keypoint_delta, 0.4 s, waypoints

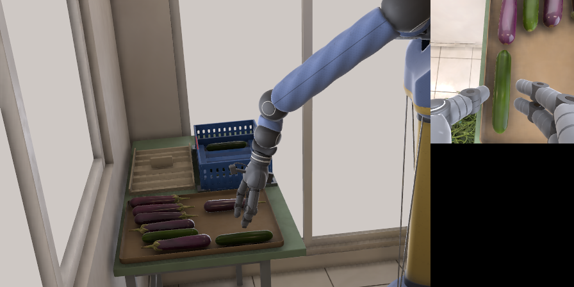R 31 819 1392, -31 95 -10, -8 8 99, 38, tips 0 -31 177, 15 30 178, -15 29 178. Base. Camera 1765, -3 38 92, 100 7 0

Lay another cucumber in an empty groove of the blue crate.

R477553507536503484534511492t500499500i500501500m500501500 B500500501
